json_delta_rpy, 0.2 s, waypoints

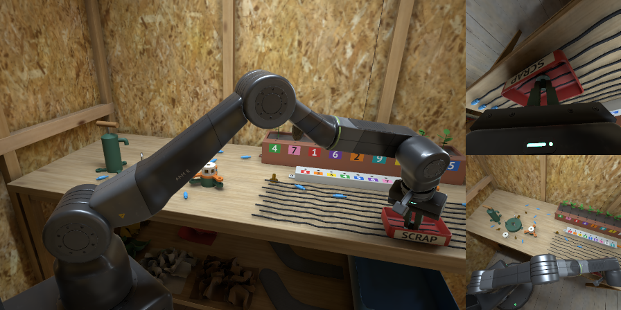R 677 -473 888, 37 -2 -93, 6 100 0, 10. Base. Camera -111 -554 1341, 69 62 -38, 67 -74 0

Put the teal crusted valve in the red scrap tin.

{"arm": {"position": {"x": 0.4, "y": 0.4, "z": -0.3}, "grip": 0.26}, "base": {"forward": 0.1, "left": 0.0, "turn_left": 0.0}}
